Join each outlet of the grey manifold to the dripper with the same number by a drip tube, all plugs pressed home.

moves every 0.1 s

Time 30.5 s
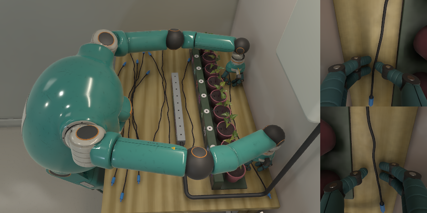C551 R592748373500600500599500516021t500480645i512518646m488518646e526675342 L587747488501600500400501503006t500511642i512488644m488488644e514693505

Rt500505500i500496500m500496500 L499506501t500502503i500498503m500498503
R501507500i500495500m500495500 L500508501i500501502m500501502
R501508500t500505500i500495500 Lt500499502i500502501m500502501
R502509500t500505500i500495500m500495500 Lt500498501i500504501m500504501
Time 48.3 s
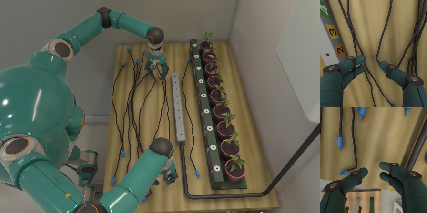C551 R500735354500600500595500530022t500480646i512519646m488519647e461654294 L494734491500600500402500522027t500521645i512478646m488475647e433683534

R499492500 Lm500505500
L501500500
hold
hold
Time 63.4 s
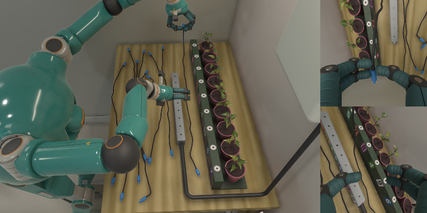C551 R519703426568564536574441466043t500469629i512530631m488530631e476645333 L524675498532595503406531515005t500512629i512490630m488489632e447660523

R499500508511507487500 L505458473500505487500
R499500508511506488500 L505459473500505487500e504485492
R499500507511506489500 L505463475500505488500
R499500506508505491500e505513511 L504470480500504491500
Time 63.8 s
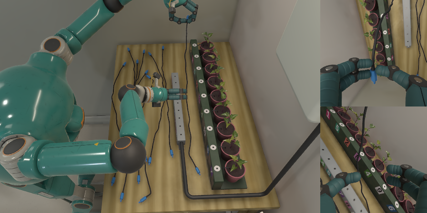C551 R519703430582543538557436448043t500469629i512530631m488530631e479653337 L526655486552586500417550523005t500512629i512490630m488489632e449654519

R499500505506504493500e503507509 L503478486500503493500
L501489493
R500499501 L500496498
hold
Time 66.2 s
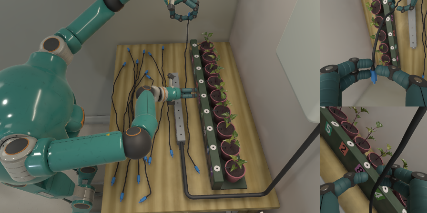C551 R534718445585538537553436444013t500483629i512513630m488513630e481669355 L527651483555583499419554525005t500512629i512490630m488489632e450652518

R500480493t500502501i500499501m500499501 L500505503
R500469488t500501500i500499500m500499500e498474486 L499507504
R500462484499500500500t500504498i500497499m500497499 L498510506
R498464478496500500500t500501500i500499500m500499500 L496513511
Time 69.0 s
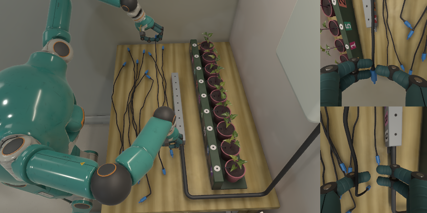C551 R506729387505599515600494503009t500486629i512513630m488512631e472648315 L493704518547588506412546513005t500512629i512490630m488489632e394645537

R494539486496499513500t500488501e510520507 L500527498
R494532486496499509500 L500522498
R495524487497499506500t500498499 L500516498
R496512488498499503500 L500508499
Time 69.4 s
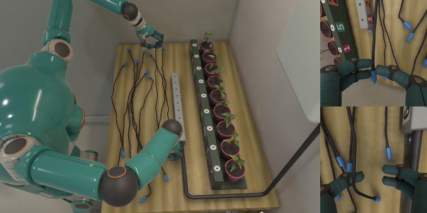C551 R503744381490599509599510505030t500475629i512523631m488522631e475655317 L493714517547588506412546513005t500512629i512490630m488489632e396647537

R495505486t500501500
R495500484
R495499483
R497494485499498499500
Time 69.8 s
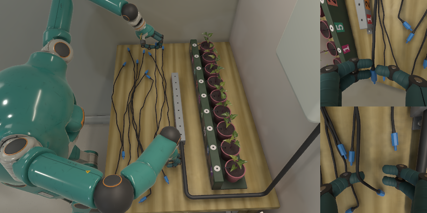C551 R500744374490599508599510506030t500476630i512523631m488523631e472655311 L493715517548588506412546513005t500512629i512490630m488489632e396647537

R499489488497496498500
R500485485495494497500
R500484479494493497500t500504500i500497500m500497500
R499489477495493497500t500505500i500495500m500495500
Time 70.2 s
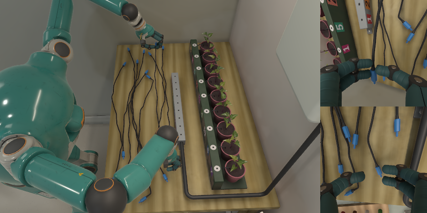C551 R500739367493600501599507513029t500476630i512523630m488522631e469651307 L493715517548588506412546513005t500512629i512490630m488489632e396647537

R499494478496493497500t500505500
R499500483496495497500t500501500i500499500m500499500e494495493
R500504489497496498500t500501499i500499499m500498499e497495498
R500504495t500500499i500498500m500498500e499499499
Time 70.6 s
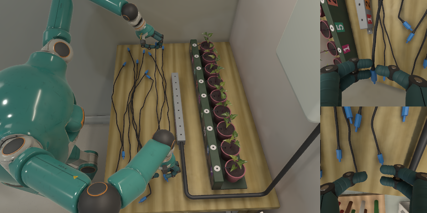C551 R500739359497600495598504521021t500481629i512519630m488518630e466649304 L493715517548588506412546513005t500512629i512490630m488489632e396647537

Rt500501499
Rt500504498i500495499m500495499
Rt500501500i500499500m500499500
Rt500504499i500497499m500497499
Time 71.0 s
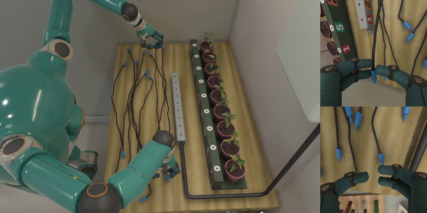C551 R500739359497600495598504521015t500483628i512515630m488515630e466649304 L493715517548588506412546513005t500512629i512490630m488489632e396647537

Rt500499502i500502501m500502501
hold
R500501501500499500500t500498501i500502501
R501502505499495499500
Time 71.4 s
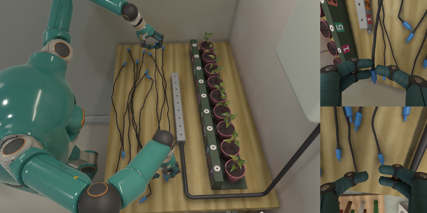C551 R500739360497600495597504523017t500482630i512517631m488516631e466649304 L493715517548588506412546513005t500512629i512490630m488489632e396647537

R503504509499490499500
R504507511500487500500
R503510511500485500500
R503512510500485500500
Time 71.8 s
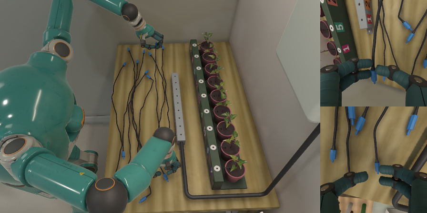C551 R502742364499600494591503542018t500482629i512517631m488517631e469651308 L493715517547588506412546513005t500512629i512490630m488489632e396647537

R502513508500485500500
R501512505500487500500
R500512502500489500500
R500512501
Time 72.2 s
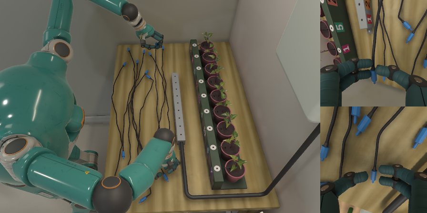C551 R502748366500600494581504558018t500482629i512517631m488517631e472655310 L493715517547588506412546513005t500512629i512490630m488489632e396647537

R500512500
R500512500
R500510500e502502503
R500505500
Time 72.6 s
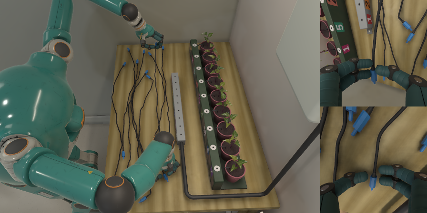C551 R502752366500600494581503558017t500482629i512516630m488517631e473657311 L493715517547588506412546513005t500512629i512490630m488489632e396647537

hold
R500502499500500500500
hold
Rt500506500i500496501m500495500
hold
Rm500495500
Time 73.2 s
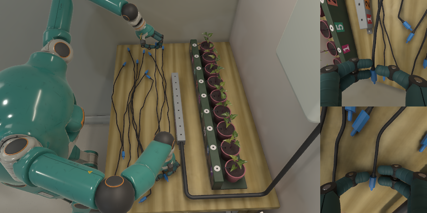C551 R502752366500600495581503558013t500484629i512515630m488515631e473657311 L493715517548588506412546513005t500512629i512490630m488489632e396647537

Rt500504500i500496501m500496500
Rt500502499i500498500m500497499
Rt500508495i500493497m500492496
R499501499t500514490i500488494m500487493
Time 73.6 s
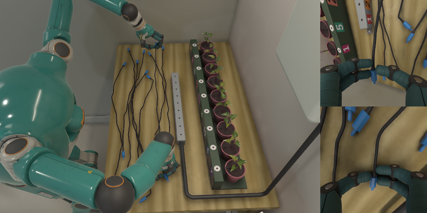C551 R502752366500600495581503558007t500488629i512512630m488512631e473657311 L493715517548588506412546513005t500512629i512490630m488489632e396647537

R499497499m500487493
R500491499t500512493m500488494
R500486500t500509495i500493497m500490495
R500482501t500506497i500496498m500492496
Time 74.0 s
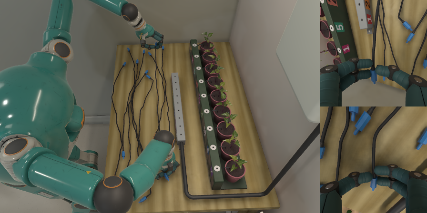C551 R502749366500600494581503558003t500490628i512509629m488511631e472655311 L493715517548588506412546513005t500512629i512490630m488489632e396647537

R500477500t500503499i500498500m500495498
R500475500i500498499
R499484500t500503499i500498499
R500495500i500498499m500495498
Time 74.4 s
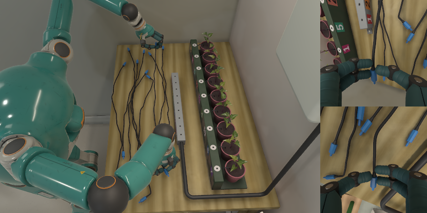C551 R502740366500600494581503558005t500489629i512510630m488512631e470651309 L493715517548588506412546513005t500512629i512490630m488489632e396647537

Rt500503499i500498499
hold
Rm500496498
R501499500501501500500t500503499 L500499500
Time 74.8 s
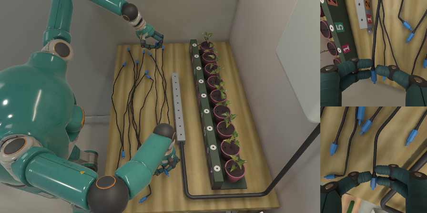C551 R502740366500600494581503558005t500488629i512510630m488512631e470651309 L493715517547588506412546513005t500512629i512490630m488489632e396647537

R502494500504505501500 L502497500497499501500
R504488499507509503500i500499499 L504493500495497501500
R507482499510513504500 L506491500493496502500
R508478500513517505500t500503498e489495485 L507489501491495503500
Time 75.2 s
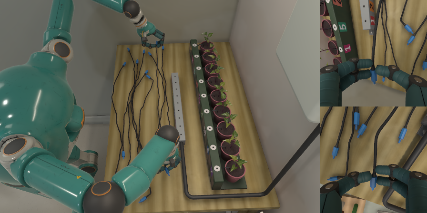C551 R504735366496600504588501547006t500488630i512511631m488512631e468651305 L495712517546589502411545507005t500512629i512490630m488489632e398648538

R508475500514519506500i500498499e488497483 L508487501489495503500
R508473501515520506500e488501482 L509486501488495503500
R508474501516520506500e487501482 L509485500488494503500
R508473501516519506500e487501483 L509485498487494503500
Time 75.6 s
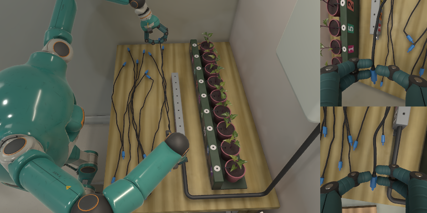C551 R507724367493596528598502519006t500488629i512511631m488512631e462651297 L499706517541590490409541492005t500512629i512490630m488489632e401650538

R508472502517519506500e487501484 L510484498487493503500
R507473503517519506500e486500484 L511484498486493503500
R506472504517519506500 L511484497485493503500
R506471505517519506500 L511483496485492503500
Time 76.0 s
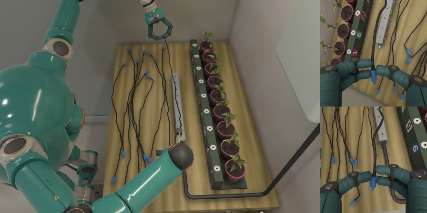C551 R511711369497585553599509491006t500488629i512511631m488512631e456651290 L503699515539588475409533474005t500512629i512490630m488489632e406653539

R506472506517519507500 L512484495484492503500
R505471508518518507500 L513482494483492503500
R504471510518517506500 L514482493482491503500
R504471511518517506500 L514481491481490502500
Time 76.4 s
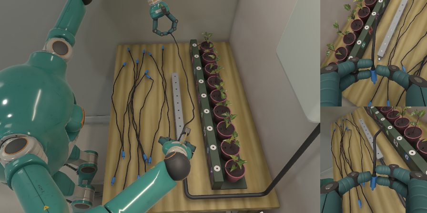C551 R514698373507568573592524469006t500488629i512511631m488512631e450652285 L509691512539582457412519456005t500512629i512490630m488489632e412657539

R504472512519517506500 L515480488479489502500
R504472515520516506500 L517480486478488502500t500496498
R504474517519514506500e493500495 L519480484478488501500
R503477519518513506500 L520481481477488500500e504502499
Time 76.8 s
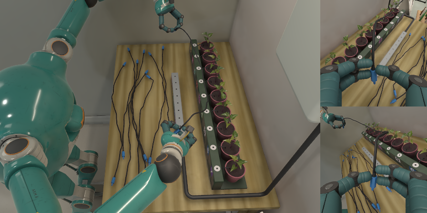C551 R516686379520549585581541458006t500488629i512511631m488512631e446652281 L515683507544569442420502440005t500512629i512490630m488489632e416660539

R502480521517512506500 L520482478477487499500
R502483522516510504500 L520484476478487498500t500495498m500506497
R503489525514509503500 L522487472477487497500t500494497i500504498m500507496
R503496527511509502500 L524492468478487495500t500493496i500505497
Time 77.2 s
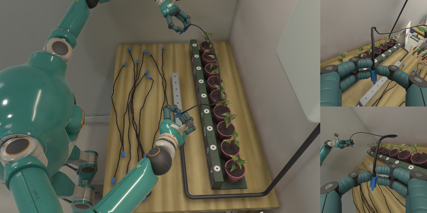C551 R518677390534527590569559457006t500488629i512511631m488512631e448654282 L526674494559542431434477429005t500511629i512490630m488489632e417661539

R503505529507510500500 L527498463479487493500t500492496i500506497m500509495
R503514532503512498500 L528505459481486491500t500491495e513527501
R504526534497514494500e525481531 L528515457485486489500i500507497m500510495e520535498
R505536531491516491500 L526524459491488487500
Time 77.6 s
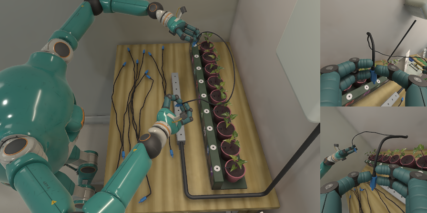C551 R519683403550522584562558448006t500488629i512511631m488512631e457650291 L538676477576516437445463425004t500511629i512491630m488489631e423672538

R504541525487518489500i500497498m500495497 L521529463497490488500
R503541520486519488500t500504498 L516533468502491490500
R502540516485519487500t500505497i500496498m500494497 L512534475506492491500
R502539513485518487500t500506497i500495498 L510536479509492493500t500493496i500505497m500508495
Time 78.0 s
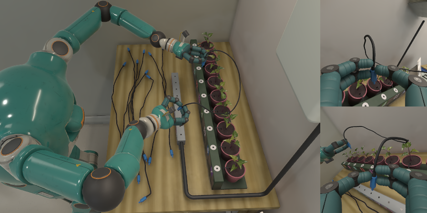C551 R521702412574526562553534423005t500488629i512511630m488511631e470645314 L546689462585503448451472418003t500511629i512491630m488489632e434676534

R502538512486518486500m500493497 L508538482511492495500t500496498i500502498m500506497
R501538511486518486500 L506538484513492496500
R500536509487517487500 L504538486513492498500
R500532508488515487500i500496498m500494497 L503534488513492499500
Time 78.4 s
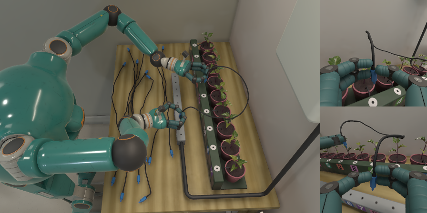C551 R522718417591520536535506407005t500489629i512510630m488511631e480656342 L549706455591506459460491409005t500511629i512490630m488489632e444677527

R500527506490513489500t500503499i500498499m500495498 L501529490512493499500
R500521505492511491500t500502499m500496498 L500524492510494499500
R500516504494508493500i500499499 L500518494508495500500
R499510502496505496500 L501512497506496500500
